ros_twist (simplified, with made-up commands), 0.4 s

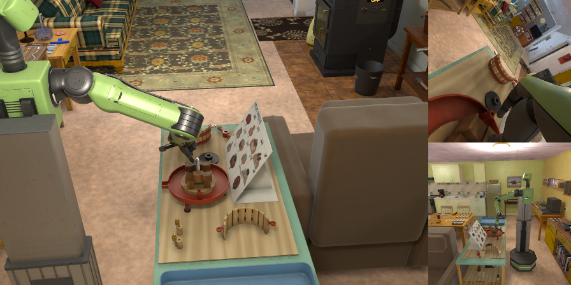R 327 -502 185, 3 -34 -94, 100 2 3, 18, tips 15 23 124, 15 69 126, 6 44 74, -10 41 66. Base. Camera -1185 -456 1292, 82 -8 -57, -10 -99 -1

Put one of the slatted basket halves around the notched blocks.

twist: {linear: {x: -0.009, y: -0.179, z: 0.017}, angular: {x: 0.16, y: 0.05, z: 0.19}}
gripper: {position: 0.003}
thumb: {thumb_x: 0.002, thumb_y: 0.018, thumb_z: -0.002}
index: {index_x: 0.003, index_y: -0.014, index_z: -0.004}
middle: {middle_x: 0.000, middle_y: 0.000, middle_z: 0.000}
ring: {ring_x: 0.000, ring_y: 0.000, ring_z: -0.003}
cmd_vel: {linear: {x: 0.000, y: 0.000}, angular: {z: 0.000}}
